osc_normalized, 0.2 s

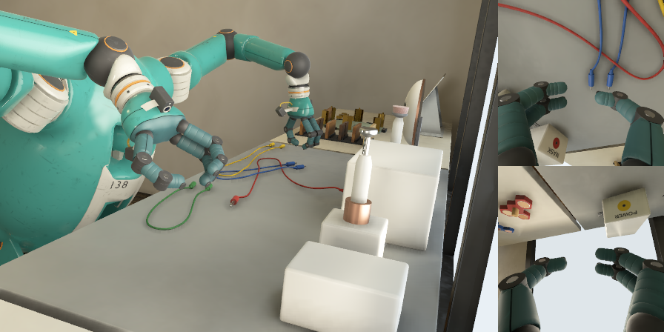R 509 -381 1003, 78 -25 -57, 30 95 1, 37, tips 0 -28 129, 12 27 130, -12 27 130. L 415 440 891, 15 7 -99, -82 56 -8, 37, tips 0 27 129, 12 -26 131, -12 -27 131. Base. Camera 789 -924 1189, -35 90 -25, 92 38 8

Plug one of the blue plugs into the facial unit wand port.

[0.000, 0.000, 0.000, 0.000, 0.000, 0.000, 0.42, 0.000, 0.000, 0.000, 0.000, 0.000, 0.000, 0.000, 0.000, 0.000, -0.042, 0.060, -0.065, 0.015, 0.005, 0.079, 0.42, 0.000, 0.000, 0.000, 0.000, 0.000, 0.000, 0.000, 0.000, 0.000, 0.000, 0.000, 0.000]
